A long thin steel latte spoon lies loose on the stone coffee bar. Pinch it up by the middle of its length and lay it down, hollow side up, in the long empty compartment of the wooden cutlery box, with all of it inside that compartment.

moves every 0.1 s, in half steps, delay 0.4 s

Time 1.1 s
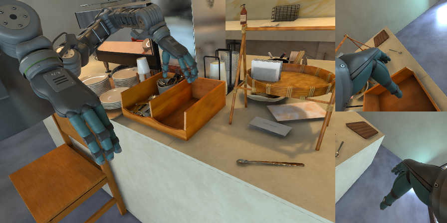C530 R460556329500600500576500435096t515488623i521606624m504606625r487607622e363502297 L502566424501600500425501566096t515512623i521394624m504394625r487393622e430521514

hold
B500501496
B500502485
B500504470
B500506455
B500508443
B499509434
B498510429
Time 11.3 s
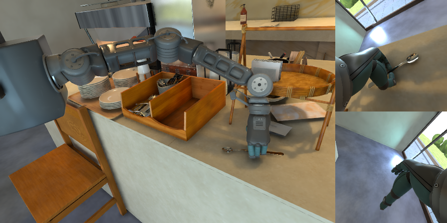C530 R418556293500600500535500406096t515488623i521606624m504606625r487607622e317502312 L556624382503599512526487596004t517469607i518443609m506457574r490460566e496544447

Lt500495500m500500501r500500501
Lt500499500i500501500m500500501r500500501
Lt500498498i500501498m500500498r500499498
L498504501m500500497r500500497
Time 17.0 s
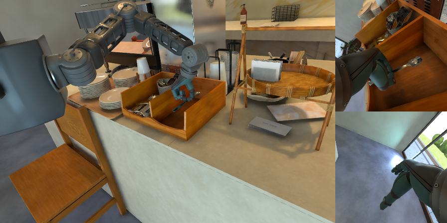C530 R418556293500600500535500406096t515488623i521606624m504606625r487607622e317502312 L509607449516598488580480444000t518466607i519448608m507457569r490458561e458518488

L498506501
hold
hold
L500500500
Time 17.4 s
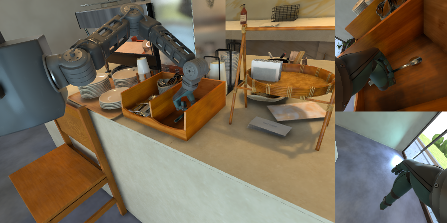C530 R418556293500600500535500406096t515488623i521606624m504606625r487607622e317502312 L509619449517598488580479444000t518466607i519448608m507457569r490458561e462521486

L500504500
L500510500
L500512500
L500510500
L500510500
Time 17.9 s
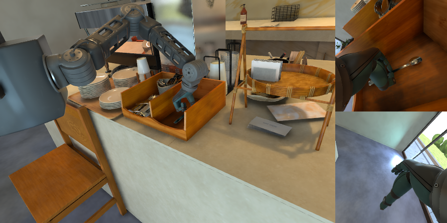C530 R418556293500600500535500406096t515488623i521606624m504606625r487607622e317502312 L509620449517598487580479443000t518466607i519448608m507457569r490458561e462521486

L500512500
L500498500
hold
hold
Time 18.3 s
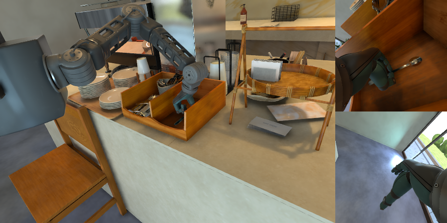C530 R418556293500600500535500406096t515488623i521606624m504606625r487607622e317502312 L509622449517598488580479443000t518466607i519448608m507457569r490458561e463522486

hold
hold
hold
Lt500499499
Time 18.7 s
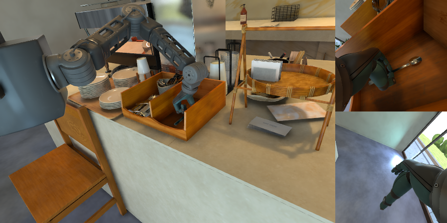C530 R418556293500600500535500406096t515488623i521606624m504606625r487607622e317502312 L509622449517598488580479443000t518466607i519447608m507457568r490458561e463522486

L500498500t500499500i500501500
L500496500t500502500i500498500
L500494500t500504500i499496500
L500480500t500509499i499487499m500500501r500500501
L500458500t499515500i498481499m500500502r500501503
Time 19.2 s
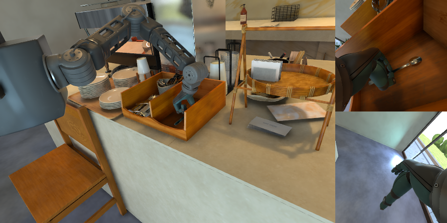C530 R418556293500600500535500406096t515488623i521606624m504606625r487607622e317502312 L509622449517598488580479443000t518466607i519447608m507457568r490458561e463522486

L500432500t499511500i498483499m500501503r500501504
L499414498m500500504r500501504
L496404495i499496500
L490402488m500499503
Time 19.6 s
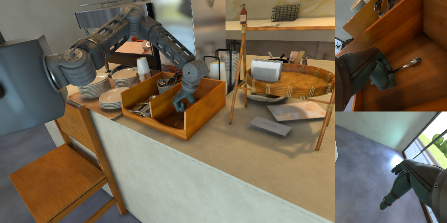C530 R418556293500600500535500406096t515488623i521606624m504606625r487607622e317502312 L509619449517598488580479444009t518472606i518439608m507457569r490458561e462521486

L483410478r500500501
L477424471
L477438471
L481452476
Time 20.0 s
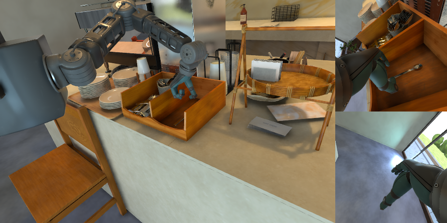C530 R418556293500600500535500406096t515488623i521606624m504606625r487607622e317502312 L508600448517598487580479443024t517481607i516426607m507457573r490460565e455516488

L490472486
L496492495
hold
hold
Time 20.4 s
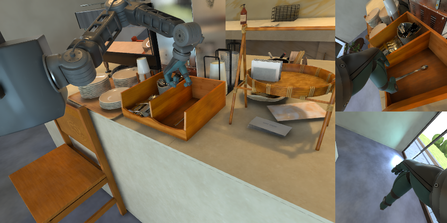C530 R418556293500600500535500406096t515488623i521606624m504606625r487607622e317502312 L503584443517598488580479443025t517481607i516425607m507456574r490460566e450512488

L500500500
hold
hold
hold
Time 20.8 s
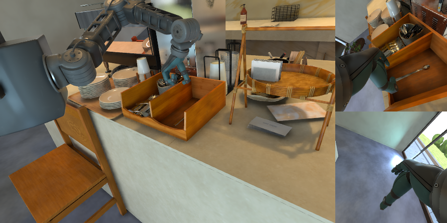C530 R418556293500600500535500406096t515488623i521606624m504606625r487607622e317502312 L502582441517598487580479443025t517481607i516425607m507456574r490460566e450511488

hold
hold
hold
hold
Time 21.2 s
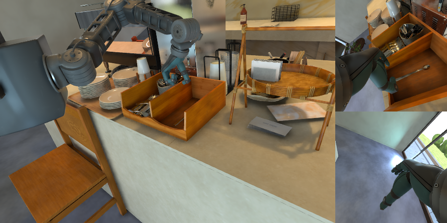C530 R418556293500600500535500406096t515488623i521606624m504606625r487607622e317502312 L502582441517598487580479443025t517481607i516425607m507456574r490460566e450511488

hold
hold
hold
hold
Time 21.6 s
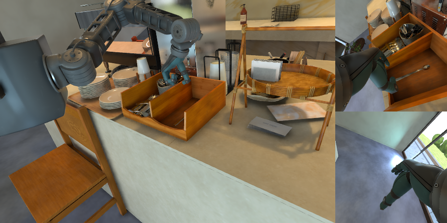C530 R418556293500600500535500406096t515488623i521606624m504606625r487607622e317502312 L502582441517598487580479443025t517481607i516425607m507456574r490460566e450511488

done
